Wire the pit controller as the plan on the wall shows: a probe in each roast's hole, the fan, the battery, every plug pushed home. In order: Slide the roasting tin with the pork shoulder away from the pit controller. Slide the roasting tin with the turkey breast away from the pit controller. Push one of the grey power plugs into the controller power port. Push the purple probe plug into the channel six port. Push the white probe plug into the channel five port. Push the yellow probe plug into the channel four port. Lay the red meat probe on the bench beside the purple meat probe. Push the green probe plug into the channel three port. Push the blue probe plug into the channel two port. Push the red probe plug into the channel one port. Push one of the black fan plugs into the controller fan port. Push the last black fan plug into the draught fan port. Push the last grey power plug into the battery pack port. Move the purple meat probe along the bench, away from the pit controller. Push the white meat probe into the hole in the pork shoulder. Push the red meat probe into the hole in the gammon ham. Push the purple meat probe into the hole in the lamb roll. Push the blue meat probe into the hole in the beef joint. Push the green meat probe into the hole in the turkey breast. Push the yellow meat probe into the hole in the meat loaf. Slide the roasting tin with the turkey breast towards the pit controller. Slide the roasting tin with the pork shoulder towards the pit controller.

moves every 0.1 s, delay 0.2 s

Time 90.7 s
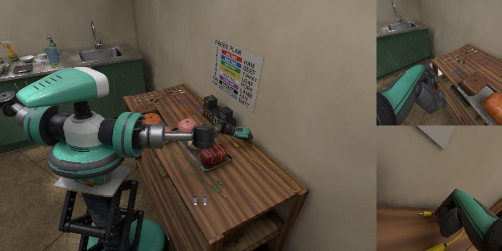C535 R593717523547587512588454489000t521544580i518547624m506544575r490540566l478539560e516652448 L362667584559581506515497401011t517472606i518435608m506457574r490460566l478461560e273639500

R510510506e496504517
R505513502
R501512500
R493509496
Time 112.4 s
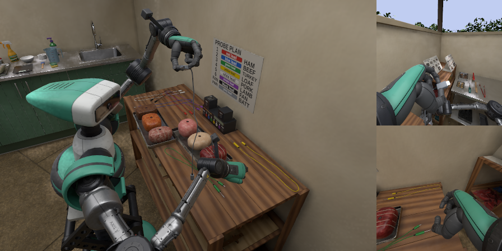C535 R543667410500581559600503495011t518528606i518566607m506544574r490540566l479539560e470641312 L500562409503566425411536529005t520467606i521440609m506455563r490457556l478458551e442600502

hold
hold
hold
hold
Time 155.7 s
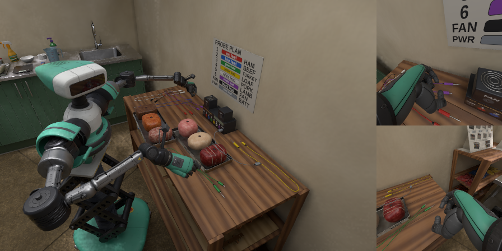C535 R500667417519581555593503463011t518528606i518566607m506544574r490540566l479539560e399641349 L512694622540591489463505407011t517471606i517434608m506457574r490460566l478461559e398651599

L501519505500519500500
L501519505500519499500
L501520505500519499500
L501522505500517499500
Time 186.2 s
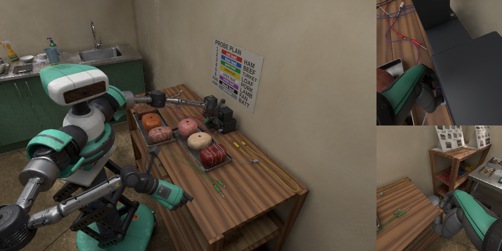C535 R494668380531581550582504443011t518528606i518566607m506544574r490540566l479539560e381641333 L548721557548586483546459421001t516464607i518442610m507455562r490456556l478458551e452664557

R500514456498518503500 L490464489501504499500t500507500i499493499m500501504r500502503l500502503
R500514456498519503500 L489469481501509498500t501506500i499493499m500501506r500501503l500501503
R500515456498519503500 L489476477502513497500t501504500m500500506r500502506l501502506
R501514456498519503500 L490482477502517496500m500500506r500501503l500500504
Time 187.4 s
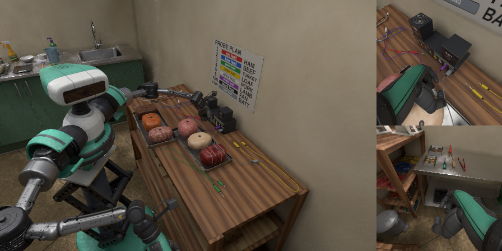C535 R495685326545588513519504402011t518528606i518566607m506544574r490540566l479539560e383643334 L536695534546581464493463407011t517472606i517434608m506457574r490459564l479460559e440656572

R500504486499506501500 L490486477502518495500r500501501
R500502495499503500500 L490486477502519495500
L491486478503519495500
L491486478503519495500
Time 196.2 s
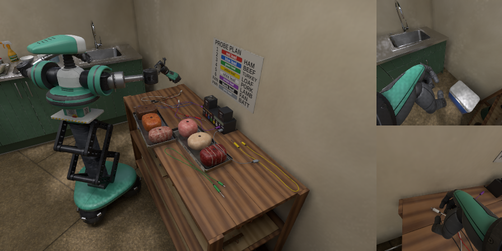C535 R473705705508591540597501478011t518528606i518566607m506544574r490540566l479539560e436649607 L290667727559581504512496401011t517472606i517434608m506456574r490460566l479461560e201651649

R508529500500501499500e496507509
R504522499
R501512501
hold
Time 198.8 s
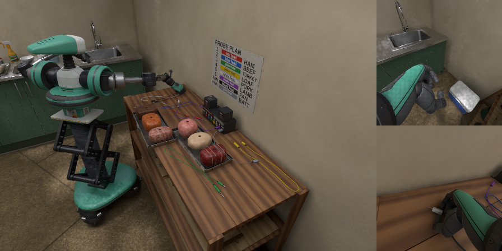C535 R482728704511591539596500474004t518533606i518560608m506544574r490540566l479539560e433657613 L290667727559581504511496401011t517472606i517434608m506456574r490460566l479461560e201652650

Rt500507496i501492496m500500498r500500499l500500499
Rt501517490i503485490m500500497r500500497l500500497
R500503499t502523486i505479485m500500497
R499500499t502521487m500500497r500500497l501500497
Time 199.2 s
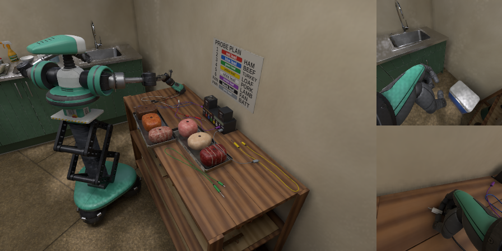C535 R482728704511591539596500474001t518534605i519557607m506544573r490540565l479539559e433657613 L290667727559581504511496401011t517472606i517434608m506456574r490460566l479461560e201652650

R500495499t502522486i504478485m500500497r500500497l501501498
R500487500t503522486i505478485m500500497l501501498
R500479500t502519489i504481488m500500497r500500497l500500498
R500476500t501515491i503485490m500500497l500500498
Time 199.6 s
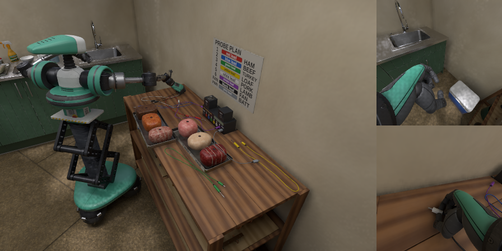C535 R482727704511592539596500474000t518536605i519557607m506544569r490540561l479540556e433656612 L290667727559581503511496401011t517472606i517434608m506456574r490460566l479461560e201652650

R500477500t501510494i502489493m500500497r500501497l500500498
R500484500t501510495i502489494m500500497l500501498
R500491500m500500497r500501497l500501498
hold
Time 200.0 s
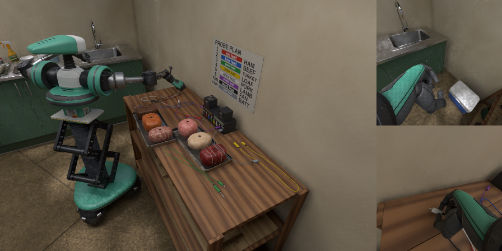C535 R482718704511591539596500474000t518535606i519557607m507544566r491541558l479540553e435653610 L290666727559581504511496401011t517472606i517434608m506456574r490460566l479461560e201652650

Ri502490494m500501498r499501499l500501499
hold
R500495500500502500500e499495503
R499485500499504499500
R499471501498507498500
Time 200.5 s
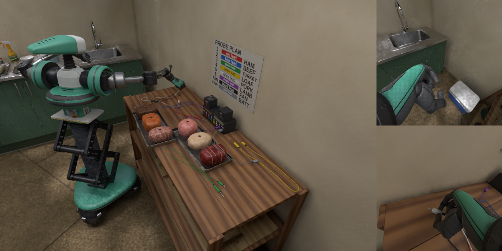C535 R482717704511591539596500474001t518535606i519557608m507545562r490542556l478542551e435652610 L290667727559581503511496401011t517472606i517434608m506456574r490460566l479461560e201652650

R499461501498509498500
R499454501498511498500t501512493i502489493r500501499
R499453501497511498500t502514492i503486492
R499458501497510498500t502517490i503484490
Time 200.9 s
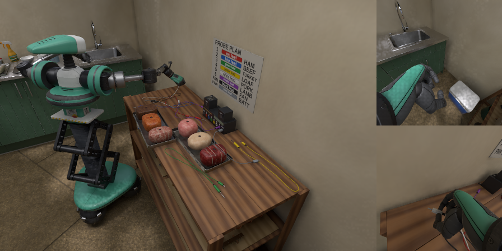C535 R482705704517592536593497464001t518535606i519556608m507545562r490542556l478542551e434648613 L290667727559581503511496401011t517472606i517434608m506456574r490460566l479461560e201651649

R500468500498508498500t502519489i504482488e494488512
R500480500499505498500t503521487i505481486e496491508
R499491500t502517490i503484489m500501500l500500499e498495504
R500497500t502513493i503487492m500501499r500501499
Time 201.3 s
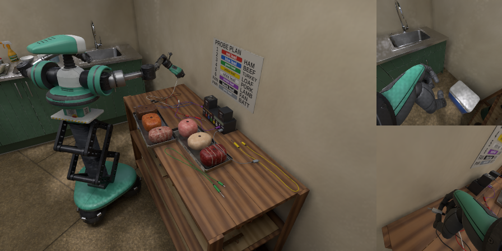C535 R482689704523592530588493452000t518535606i519556608m507545562r490543556l478542551e431643617 L290667727559581503512496401011t517472606i517434608m506456574r490460566l479461560e201652650

Rt501510495i502490494
hold
Rm500500501
B499499499
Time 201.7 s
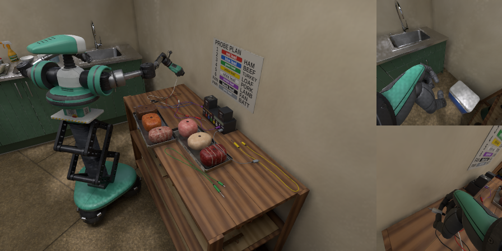C535 R482688704524592530587493452001t518535606i519556608m507546561r490543555l478542550e431643618 L290667727559581503511496401011t517472606i517434608m506456574r490460566l479461560e201651649

B495495495
B487488488
B478480480
B471474473
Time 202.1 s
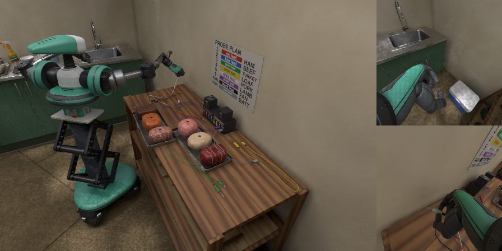C535 R484688702525592529587492451001t518535606i519556608m506546562r490544555l478542550e433643613 L292667727559581503511495401011t517472606i517434608m506456574r490460566l479461560e203651648

B467469468
B465468467
B465469468
B469472471
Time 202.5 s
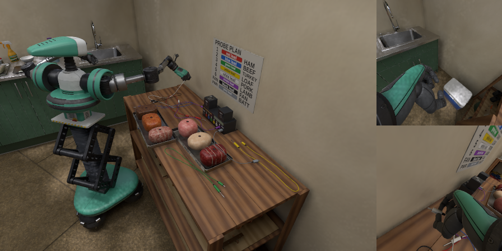C535 R501688672527592528583493444001t518535606i519556608m506546562r490544555l478542550e444643588 L312666713559581498503496400011t517472606i517434608m506456574r490460566l479461560e217651642

B475477476
B483485484
hold
hold
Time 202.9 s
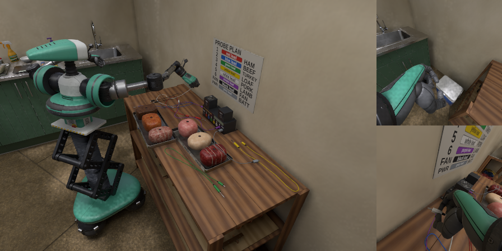C535 R514688644529592526578493438001t518535606i519556608m506546562r490544555l478542550e450643566 L329666698558581494495496400011t517472606i517434608m506456574r490460566l479461560e228651636

hold
hold
hold
hold
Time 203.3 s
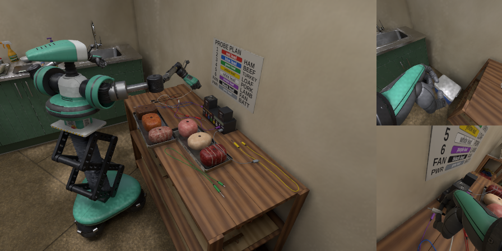C535 R514688643529592525578493438001t518535606i519556608m506546562r490544555l478542550e450643565 L329667698559581493495496400011t517472606i517434608m506456574r490460566l479461560e228652636

hold
hold
hold
hold
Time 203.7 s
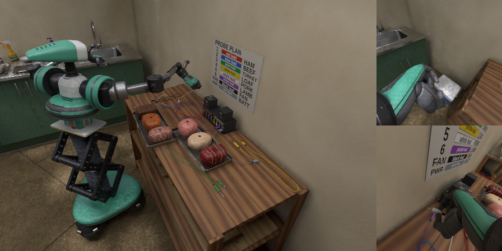C535 R515688642529592525578493438001t518535606i519556608m506546562r490544555l478542550e450643565 L330666697559581494495496400011t517472606i517434608m506456574r490460566l479461560e228651636

hold
R503496486500502500500
R506492473499504499500
R509489458499505499500
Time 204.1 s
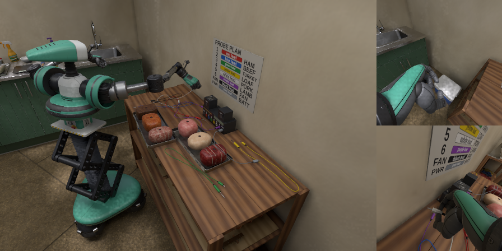C535 R515688642529592525578493438001t518535606i519556608m506546562r490544555l478542550e451643564 L330667697559581494495496400011t517472606i517434608m506456574r490460566l479461560e228651636

R510489451498506499500
R512489445498507499500t501512493i502489493r500500501
R512490445498508499500t502514492i503487492
R513493445498508499500t502517490i503484489
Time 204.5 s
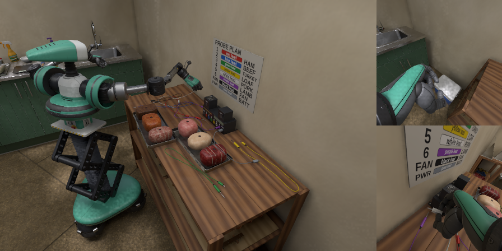C535 R519684624532592521573490432001t518535606i519556608m506546562r490544555l478542550e454643549 L330667697559581493495496400011t517472606i517434608m506456574r490460566l479461560e228651636

R512495445498508499500t503519489i504482488
R512496444498507499500i504483488
R512498444498507499500t502514492i503487491m500500499r500500499
R513502444498507499500t501510495i502490494
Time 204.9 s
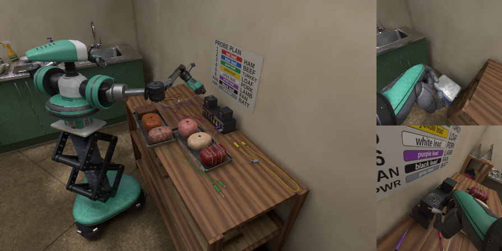C535 R524681602536592515565487425001t518535606i519556607m506546562r490543556l478542550e454644533 L330667698559581493495496400011t517472606i517434608m506456574r490460566l479461560e228651636

R512506445498508499500
R512513447497508499500m500500501
R511520450497508499500
R510531457498507499500
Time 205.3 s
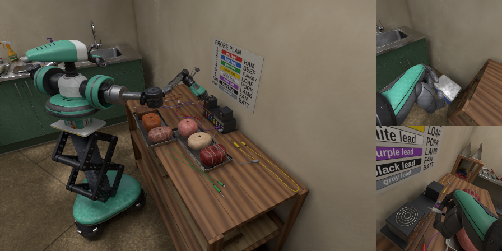C535 R529682579539592509556484419001t519535606i519556607m507546561r490543555l478542550e452646520 L330667697559581494495496400011t517472606i517434608m506456574r490460566l479461560e228651636

R508541466498507498500
R506549475498507498500
R505552483498507499500t501513493i502488493r500500501
R505550490t502515491i503486491
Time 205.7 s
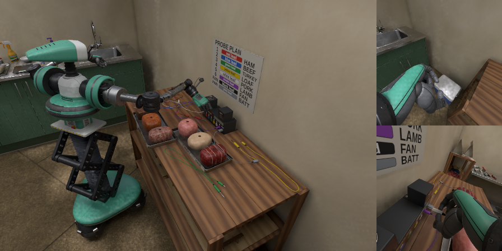C535 R533696562541591502547481414001t519535606i519556607m506546563r490543555l478542550e450647515 L330666697559581494495496400011t517472606i517434608m506456574r490460566l479461560e228651636

R505545495t502518489i502483488
R504535497t503520487i501481486
R502526500t503522486i503479485
R501513501t503523485i504479484
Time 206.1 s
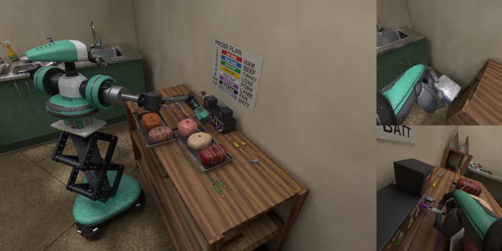C535 R535716558542591499543479412001t518535606i520556607m506546563r490543556l478542550e452649521 L330667698559581494495496400011t517472606i517434608m506456574r490460566l479461560e228651636

Rt503521486i504480485
R500500500t502517490i503484489m500500499r499500499
Rt502513493i502487492m500500498r499501498l500501499
Rt502510495i502490494m500500499
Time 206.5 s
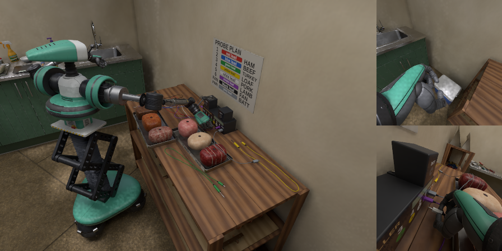C535 R536721559542591499543479412000t518536605i519556607m506546563r490543556l478542550e452650522 L330667697559581494495496400011t517472606i517434608m506456574r490460566l479461560e228651636

R503500503500499500500l501500500
R506500507500498500500m500500501r500500501
R508500508500498500500
R507500506
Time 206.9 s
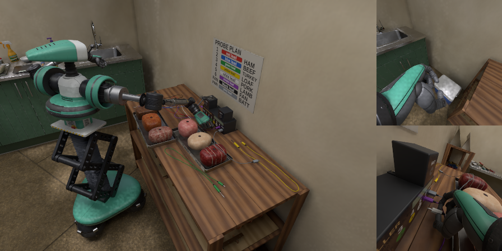C535 R537722559542591499544479413001t519535606i522556608m507546561r489544555l478542549e453650524 L330667697559581494495496400011t517472606i517434608m506456574r490460566l479461560e228651636

R505500503500499500500
R502500501
hold
hold
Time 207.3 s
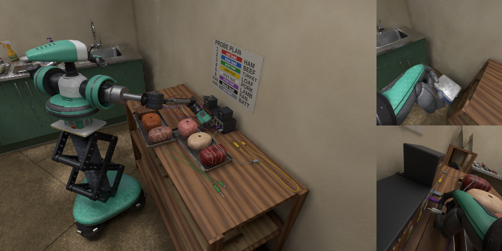C535 R539722561541591500546479413001t519535606i522556608m506546562r490544556l478542550e453651526 L330667698559581494495496400011t517472606i517434608m506456574r490460566l479461560e228651636

hold
hold
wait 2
R500499499498504502500
R499500499497507503500
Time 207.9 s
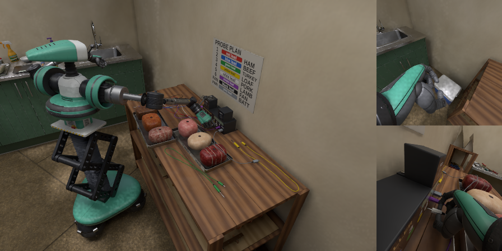C535 R539722561541591500546479413001t519535606i522556608m506546562r490544556l478542550e453651526 L330667697559581494495496400011t517472606i517434608m506456574r490460566l479461560e228651636

R500500499497507504500
R500500498498506503500
hold
Rt503511494i499489493r500499500l500500501
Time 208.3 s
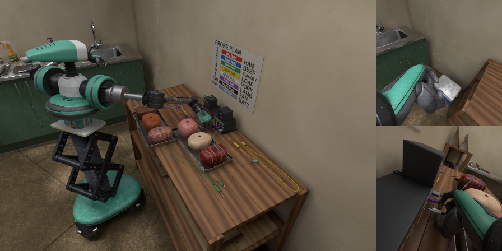C535 R539722561537593493539478410001t519535606i522556608m506546562r490544556l478542550e454652531 L330667698559581494495496400011t517472606i517434608m506456574r490460566l479461560e228651636

hold
hold
hold
R502500502501501500500
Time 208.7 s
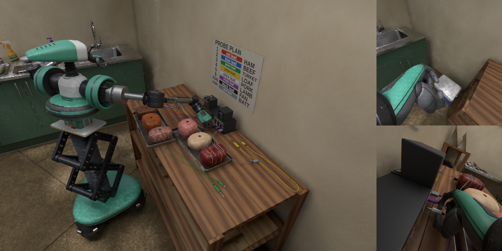C535 R539722560536593493538478410001t520535606i522556608m506546562r490543556l478542551e454652532 L330667697559581494495496400011t517472606i517434608m506456574r490460566l479461560e228651636

R503501503
R504501504
R504500503
R504498503
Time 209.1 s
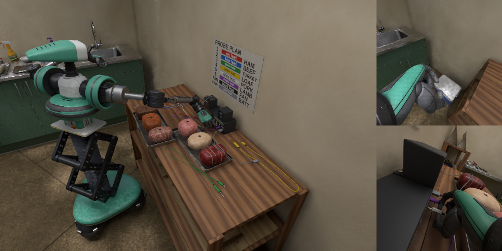C535 R540722561536593493537479410001t520535606i522556608m506546562r490543556l478542551e454653534 L330667697559581494495496400011t517472606i517434608m506456574r490460566l479461560e228651636

R504497502501500500500
R505497503t503513493i500487491
R506498503t504516491i501485489
R506498504t504518489i502483488
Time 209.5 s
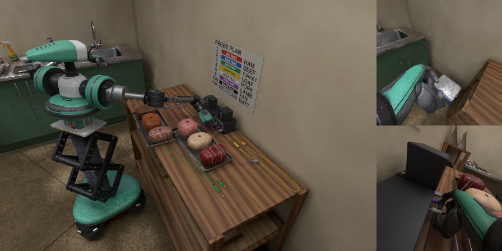C535 R541722562536593494537480409001t519535606i521556608m506546562r490543556l478542551e454653535 L330666697559581494495496400011t517472606i517434608m506456574r490460566l479461560e228651636

R505499504t505521487i504482488
R506498505t505523485i505481486
R506498506t506524484i505480485
R506500507
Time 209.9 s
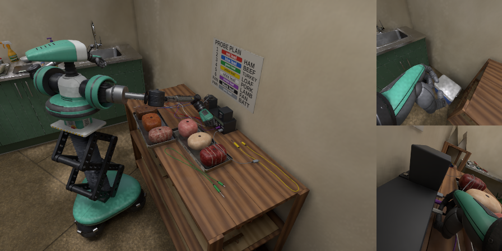C535 R542721563536593494537480409001t517535606i519556607m506546562r490543556l478542551e454653537 L329666697559581494495496400011t517472606i517434608m506456574r490460566l479461560e228651636

R506501507t504523485i505479484
R507502506
R508502505
R508501504
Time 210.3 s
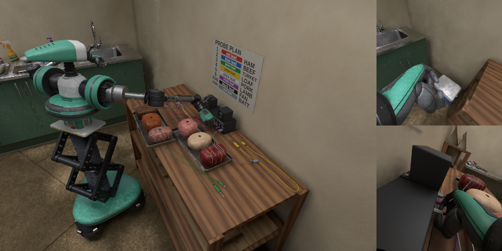C535 R542722563536593494536479409000t516536605i519557607m506546562r490543556l478542551e454654538 L329666697559581494495496400011t517472606i517434608m506456574r490460566l479461560e228651636

R507499503
R506498504
hold
R505499505
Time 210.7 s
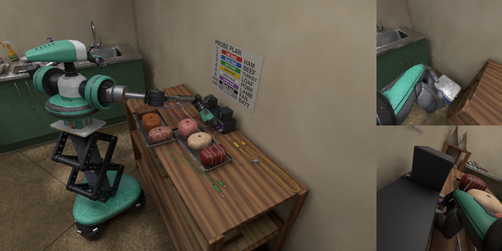C535 R543722564536593494537479409000t515536605i519557608m506546562r490543556l478542551e454654539 L329666697559581494495496400011t517472606i517434608m506456574r490460566l479461560e228652636

R504500505
R503500503
R501499501
R501499500
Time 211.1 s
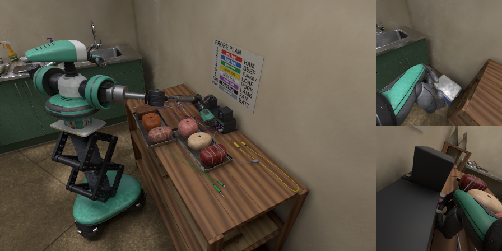C535 R543722564537593494537479409000t515536605i519557608m506546562r490543556l478542551e454654539 L329666697559581494495496400011t517472606i517434608m506456574r490460566l479461560e228651636

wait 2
Rt504518490i504483489
Rt501506497i501493497
Rt500499500i500501500
Rt500499500
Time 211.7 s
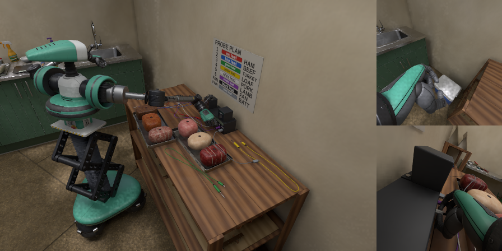C535 R543722564536593494537480409000t515536606i519556608m506546562r490543556l478542551e454654538 L330667697559581494495496400011t517472606i517434608m506456574r490460566l479461560e228651636

Rt501498500i500502500
Rt501497500
Rt501497499i500502499
Ri500502499
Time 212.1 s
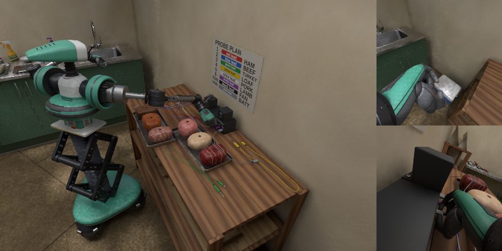C535 R543721564536593494537480409004t515533606i518559608m506546562r490543556l478542551e454654538 L330667697559581494495496400011t517472606i517434608m506456574r490460566l479461560e228651636

Rt499500500
R496500498t500501500
R493499496
hold
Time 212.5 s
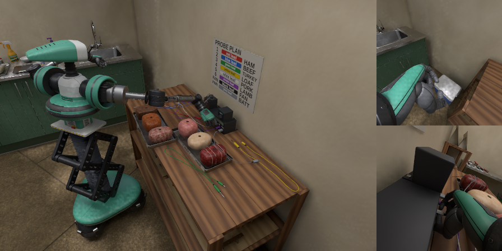C535 R543721564536593494537480409007t515532605i518561607m506546562r490543556l478542551e454653538 L330667698559581494495496400011t517472606i517434608m506456574r490460566l479461560e228651636

R498499498i499501501m500499503r500499502l500499501
Rt501500501m500498507r500500504l501497503
Rm500498507r500499504l501497504
Rt502502501i501497500m500499509r500498508l501498508
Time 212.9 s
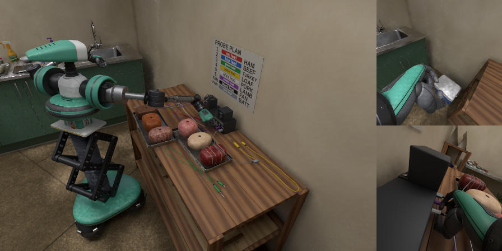C535 R542721563536593494537480409006t516532605i518562608m506544565r490542558l478541552e454653536 L330667697559581494495496400011t517472606i517434608m506456574r490460566l479461560e228651636

R500500500t501505501i501495500
Rt501505500i501495500
Rt500499500i500495500
Rt501503497i501495497l500501500
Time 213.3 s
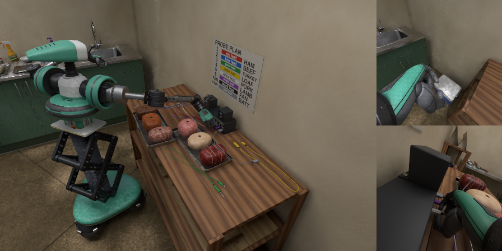C535 R542721563536593494537480409001t517535607i519558609m507543574r490540565l478539560e454653536 L330667697559581494495496400011t517472606i517434608m506456574r490460566l479461560e228651636

Rt502513492i503487491m500500497r500500498l501501498
Rt503523485i504481485r500500497
Rt503524484i505479483m500500497l501500497
Rt504526483i506477482m500500497r500500497
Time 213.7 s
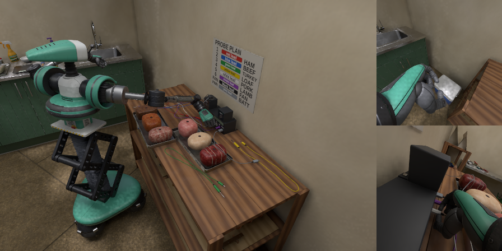C535 R542721563536593494537480409001t517534606i518557608m507543572r490540564l479540558e454653536 L330667697559581494495496400011t517472606i517434608m506456574r490460566l479461560e228651636

Rm500500497r500500497l501500498
Rm500500497l500500498
R502501499m500500497r500500497l500500498
R503502499
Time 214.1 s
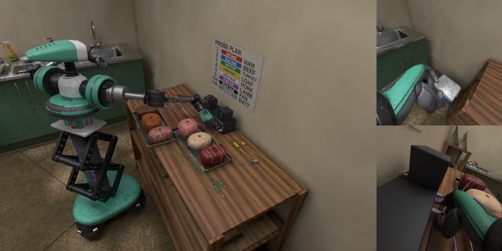C535 R541721563536593494537480410000t517535606i518557609m507543568r490540561l479540555e454653536 L330667698559581494495496400011t517472606i517434608m506456574r490460566l479461560e228651636

R504501501m500500497r500501497l500501498
R505500503
R505500505
R505500506i506477481m500501498r500501498l500501498
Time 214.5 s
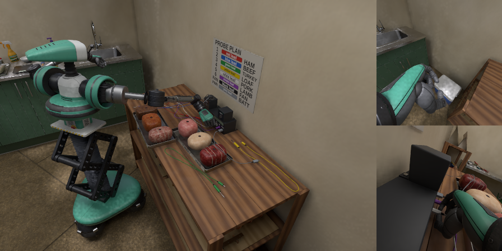C535 R542721563536593494537480409000t516536606i518557609m507544565r490541558l478540553e454653537 L329667697559581494495496400011t517472606i517434608m506456574r490460566l479461560e228651636

R505501507
R505503507
R505504506t506523484m500501499r500502499
R507504504
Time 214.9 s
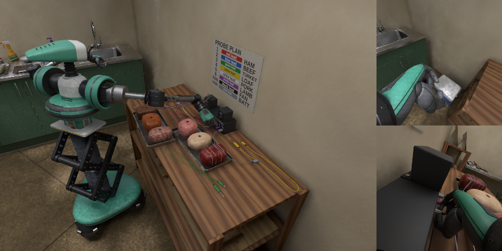C535 R542722564536593494536479409000t516536606i518557609m507545563r490542556l478541551e454654539 L329666697559581494494496400011t517472606i517434608m506456574r490460566l479461560e228651636

R508502503
R509501502
R508499503
R507499504
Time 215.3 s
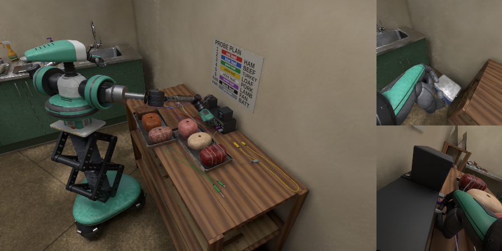C535 R543722564536593494537480409000t515536605i518557609m507545562r490543556l478541551e454654539 L329666697559581494495496400011t517472606i517434608m506456574r490460566l479461560e228651636

R507500505
R506501505
R504501502
R503501499
R502501499
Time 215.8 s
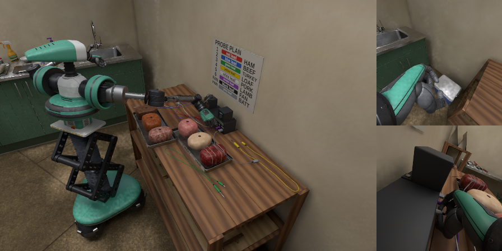C535 R543721564537593494537479409000t514536606i518557609m507545562r490543556l478541551e454654539 L329666697559581494495496400011t517472606i517434608m506456574r490460566l479461560e228651636

hold
R503501500
hold
Rt504519489i504481487
